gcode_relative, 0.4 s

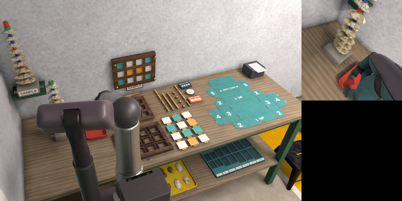R 499 70 185, -6 16 -99, 95 32 0, 7, tips 16 32 124, 16 61 125, 7 45 63, -10 43 56, -22 42 51. Base. Camera -525 163 1152, 71 -30 -64, -38 -92 1

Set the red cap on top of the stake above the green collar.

G91 G1 X47.5 Y23.4 Z74.7 A0.1 B0.0 C-5.8 S0.0
